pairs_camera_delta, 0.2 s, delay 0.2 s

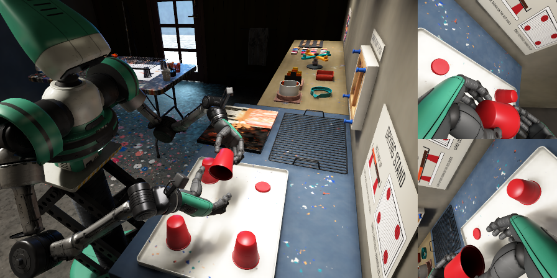R 15 123 727, 41 -42 81, 67 74 5, 88, tips 15 -4 125, 21 98 126, 4 98 125, -12 98 122, -28 96 107. L 56 50 830, -28 69 -67, -85 -50 -15, 47, tips 15 -15 125, 21 -76 125, 4 -78 125, -12 -72 121, -28 -73 109. Base. Camera 1480, -5 -85 -52

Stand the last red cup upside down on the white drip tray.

R: position x=+30 y=+38 z=-43 rotation rx=-2.0 ry=-0.1 rz=+17.6 grip=-16 thumb thumb_x=+0 thumb_y=+9 thumb_z=+0 index index_x=+0 index_y=-9 index_z=+0 middle middle_x=+0 middle_y=-10 middle_z=+0 ring ring_x=+0 ring_y=-10 ring_z=+0 little little_x=+0 little_y=-12 little_z=+3 | L: position x=+55 y=-13 z=+14 rotation rx=+17.0 ry=+1.8 rz=-5.4 grip=-15 thumb thumb_x=+0 thumb_y=-7 thumb_z=-1 index index_x=+0 index_y=+4 index_z=-1 middle middle_x=+0 middle_y=+3 middle_z=-1 ring ring_x=+0 ring_y=+0 ring_z=+0 little little_x=+0 little_y=+0 little_z=+0 | base forward=+0 left=+0 turn_left=+0.0
